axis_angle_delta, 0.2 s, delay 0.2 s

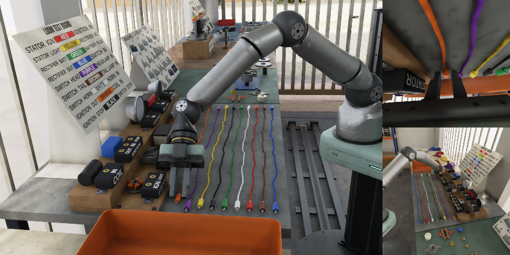R 754 -91 17, 57 47 -67, -64 77 0, 19. Base. Camera 1241 560 527, -59 -71 -39, -75 65 -5

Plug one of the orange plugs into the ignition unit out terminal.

position: 0.0 0.0 0.0; gripper: 0.0
base: 0.0 0.0 0.0
